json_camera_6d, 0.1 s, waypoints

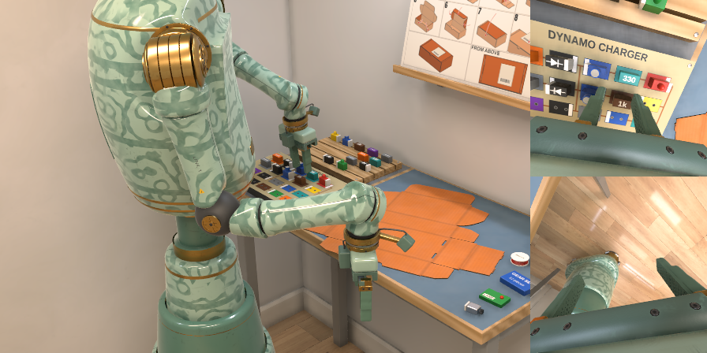R 194 239 1492, 7 90 43, -2 43 -90, 110. L 103 -31 2102, 15 87 47, 59 31 -75, 41. Base. Camera 927, -7 -90 -43
{"right": {"position": [0.194, 0.239, 1.492], "rotation": [0.998, -0.051, -0.045, -0.019, 0.432, -0.902], "gripper": 0.110}, "left": {"position": [0.103, -0.031, 2.102], "rotation": [0.794, -0.390, 0.467, 0.590, 0.306, -0.747], "gripper": 0.041}, "base": [0.000, 0.000, 0.000]}

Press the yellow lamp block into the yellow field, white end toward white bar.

{"right": {"position": [0.194, 0.239, 1.493], "rotation": [0.998, -0.051, -0.045, -0.018, 0.432, -0.902], "gripper": 0.110}, "left": {"position": [0.142, -0.076, 2.169], "rotation": [0.799, -0.380, 0.467, 0.585, 0.310, -0.749], "gripper": 0.041}, "base": [0.000, 0.000, 0.000]}
